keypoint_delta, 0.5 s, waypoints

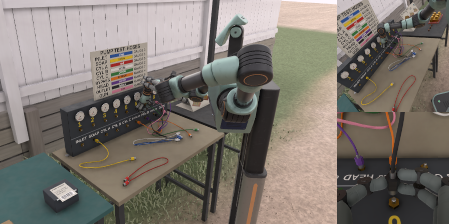R -155 824 1798, -22 96 18, -62 0 -78, 13, tips 0 -16 130, 12 15 130, -12 14 131. L 0 428 1155, -2 34 94, 91 40 -12, 126, tips 0 102 126, 12 -103 129, -12 -103 129. Base. Camera 981, 1 42 91, 100 -3 0

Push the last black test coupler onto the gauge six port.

R499501500491499488507499508t500510495i500491496m500490495 L500500500500501499500500499t500500500i500500500m500500500 B501500500
